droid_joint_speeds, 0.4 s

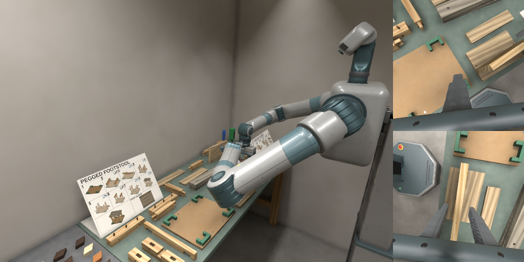R joints 67 25 -92 105 67 -84 -10, 527 -68 183, -1 1 -100, 100 1 -1, 50. L joints 47 41 -73 118 45 -75 49, 541 131 176, 27 -23 -94, -40 -91 11, 0. Torso joints 931. Base. Camera 27 1078 823, 57 -77 -31, -80 -60 1

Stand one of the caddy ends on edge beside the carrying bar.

[-0.17, -0.04, -0.08, -0.19, -0.18, 0.16, -0.10, 0.61, 0.00, 0.00, 0.00, 0.00, 0.00, 0.00, 0.00, 1.00, 0.000, 0.000, 0.000, 0.000]
